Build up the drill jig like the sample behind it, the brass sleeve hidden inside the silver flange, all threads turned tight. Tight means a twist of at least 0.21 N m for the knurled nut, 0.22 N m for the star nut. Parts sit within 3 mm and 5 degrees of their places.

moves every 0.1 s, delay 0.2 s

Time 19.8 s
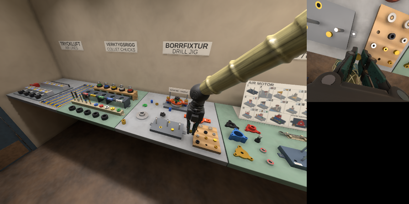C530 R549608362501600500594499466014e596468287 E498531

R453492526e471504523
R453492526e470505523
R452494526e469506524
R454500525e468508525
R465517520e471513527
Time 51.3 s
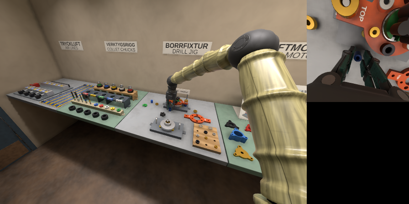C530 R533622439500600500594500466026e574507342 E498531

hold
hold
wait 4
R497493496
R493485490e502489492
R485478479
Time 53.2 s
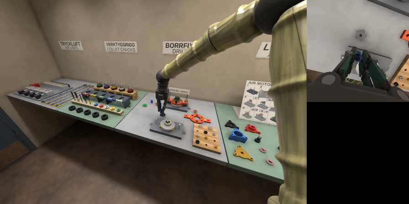C530 R511603404500600501594500466018e567481319 E498531

R490506485
R495507495
hold
hold
hold
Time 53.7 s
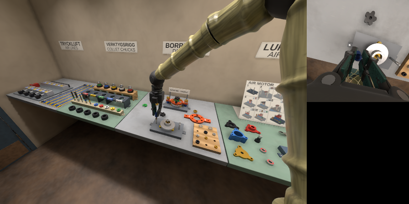C530 R503601392500600500594500466018e563476313 E498531

R499503500
R499507499
R499510499
R500511499
R500515500
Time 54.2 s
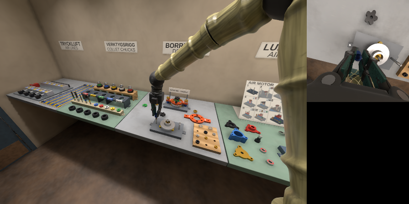C530 R502603392500600500594500466018e563476314 E498531

R500519500
R499521500
R499520500
R500517500
R500513500
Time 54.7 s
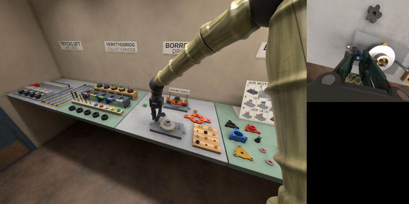C530 R502612392500600500594500466018e560479318 E498531

R500507500e502504504
hold
hold
hold
R499500499500500500510
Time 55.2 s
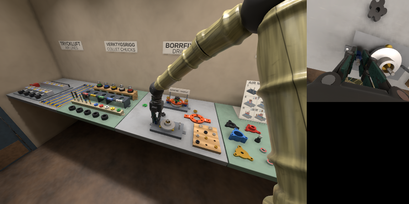C530 R502617392500600500594500466018e559481321 E498531

R499500499500500500507
hold
R500500500
R500498500
R500489500
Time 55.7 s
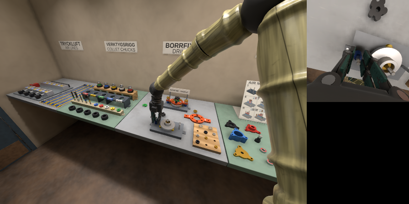C530 R502617392500600500594500466025e559481321 E498531

R499478502
R498469513
R497468526
R496482540e500513516
R494498550500500500510e494525528
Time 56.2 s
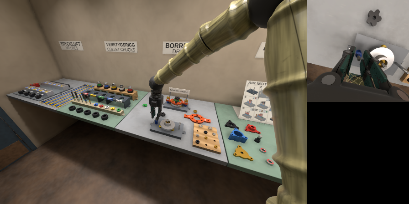C530 R502607396500600501594500466025e560479318 E498531

R493508555e489531533
R492509555500500500500
R492509554
R493510554
R493510555e484540531
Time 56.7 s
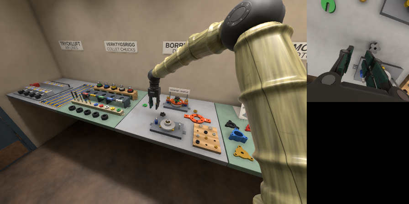C530 R498607425500600499594500466035e555495335 E498531

R493509555e484543530
R493510555e480547529
R493510554e477551528
R493510551e475555526
R494510548
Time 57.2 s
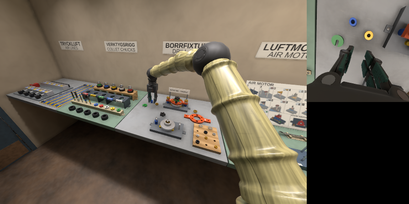C530 R495611452500600499594500466035e547514348 E498531

R494512537
R496514524
R498511513
hold
hold
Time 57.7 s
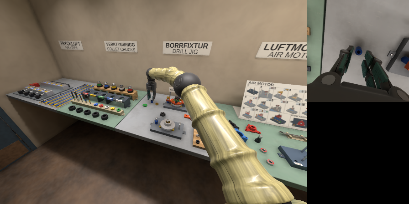C530 R493617471500600499594500466035e534542359 E498531

hold
R502504501
R503509502
R502512501
R501510500500500500491
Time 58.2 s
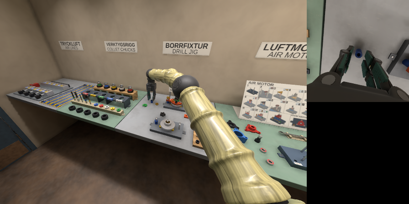C530 R493619472500600500594500466035e533545360 E498531

R500508500
R500506500
hold
hold
R499500500500500500489
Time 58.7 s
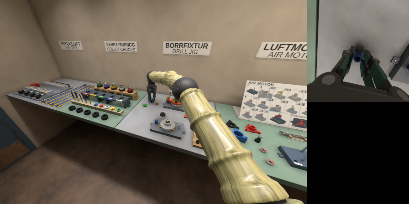C530 R493623472500600500594500466026e534548360 E498531

hold
hold
hold
R500500499500500500496
hold
hold
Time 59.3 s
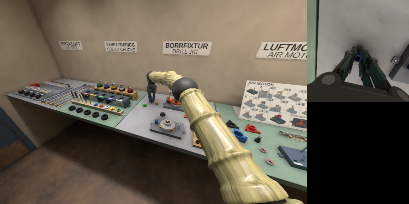C530 R493623472500600500594500466018e533548360 E498531

R500500500
hold
hold
R501491498
R503482494
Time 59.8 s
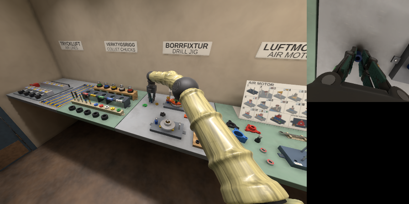C530 R493623472500600500594500466018e534548360 E498531

R509478482
R515481468
R520485459e538440479
R523488455
R523490453
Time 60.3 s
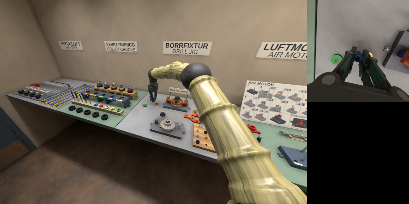C530 R498616463500600501594500466018e541532356 E498531

R523490452
R523490452
R524491453e530463472
R524491453e530467472
R524491453e528469470
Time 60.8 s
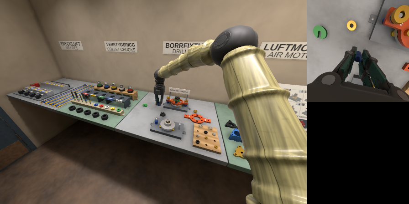C530 R510611438500600501594500466018e558504342 E498531

R523490453e525471469
R523490453e524472468
R524491453e524474467
R524491453e524476467
R524491454e523478466
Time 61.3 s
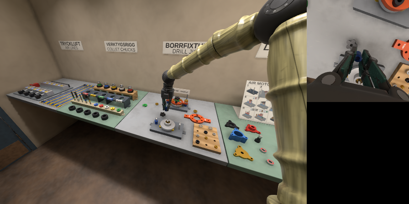C530 R524606410500600501594501466018e576484321 E498531

R523491454e522479465
R523492454e522481464
R523493455e521483464
R518498464e516488473
R512504477e509494486
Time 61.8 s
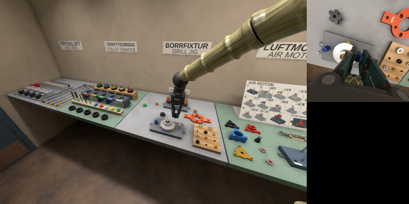C530 R535602387500600501594501466018e586475306 E498531

R506505490e504498495
R502503497
hold
hold
R500503500
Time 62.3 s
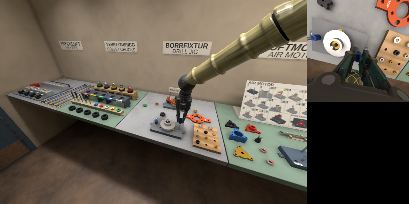C530 R540603378500600500594500466018e591472298 E498531

R500506499
R499509499
R499511500
R500516500
R500519500
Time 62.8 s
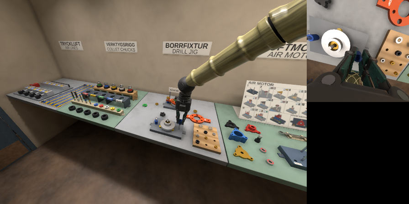C530 R540606378500600500594500466018e590472300 E498531

R499520500
R499519500e497506512
R500517499e498506510
R500514500e498505508
R500507500
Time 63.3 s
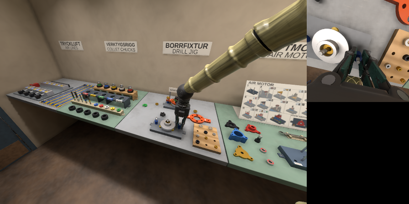C530 R540617378500600500594500466018e587475305 E498531

hold
hold
R500502500500500500510
R499502500500500500507
hold
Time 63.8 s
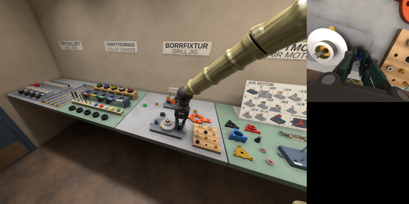C530 R540619378500600500594500466018e587476307 E498531

hold
R500493499
R500484500
R502471502
R505459504500499500500e516491478
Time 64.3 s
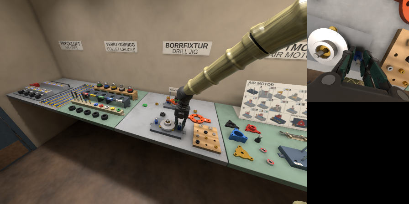C530 R540618378500600500594500466025e587476307 E498531

R515464511500493500500
R529482522500484500500
R539501531500476500540
R541511533499471500540
R541513532500468500540e543536517
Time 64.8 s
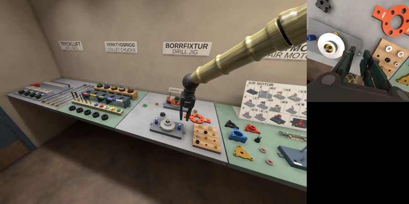C530 R551604387500600500599500487028e602478301 E498531

R541513532500467500540e542537515
R541514532500468500540e536536514
R540516531501470500532e530535514
R535522528501476500500e523532514
R528532522501484499500e515529516
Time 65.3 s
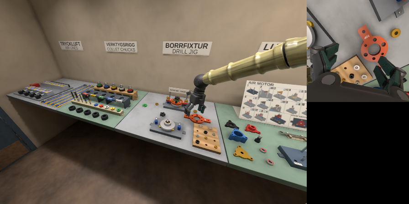C530 R571610402499600499592501539111e619494308 E498531

R517535514501491499500
R507530506
R500518501
R498508499
hold
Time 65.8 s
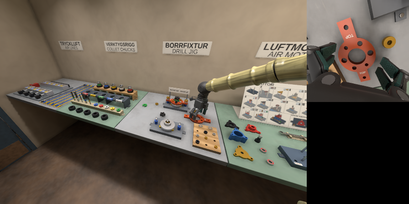C530 R582625411500600500582501558112e626508316 E498531

R500500499500500500500
hold
R500503499
R500509498
R500512498
